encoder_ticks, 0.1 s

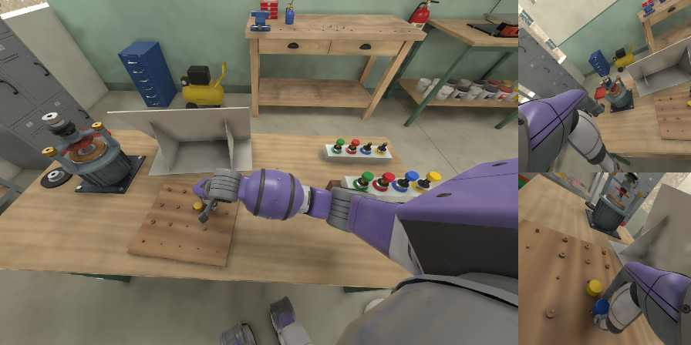R joints 53 22 -58 104 16 -68 34, 461 14 31, 0 0 -100, 88 47 0, 13, tips 15 26 124, 15 65 126, 7 44 70, -10 40 62. L joints 81 116 -30 127 106 -69 23, 339 382 429, 0 0 -100, -100 0 0, 96, tips 15 12 123, 21 -106 124, 4 -106 125, -12 -107 122. Torso joints 449. Base. Head -24 53. Camera 146 -30 566, 55 -25 -80, -41 -91 0
2648,2303,1387,3229,2235,1273,2432,13,15,26,124,15,65,126,7,44,70,-10,40,62,2966,3373,1702,3498,3250,1267,2312,96,15,12,123,21,-106,124,4,-106,125,-12,-107,122,449,0,0,2048,1774,2652

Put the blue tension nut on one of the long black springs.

2660,2309,1379,3240,2244,1263,2442,0,17,42,120,17,50,121,7,44,67,-10,41,59,2965,3372,1700,3499,3248,1268,2312,96,15,12,123,21,-106,124,4,-106,125,-12,-107,122,450,0,0,2048,1772,2652
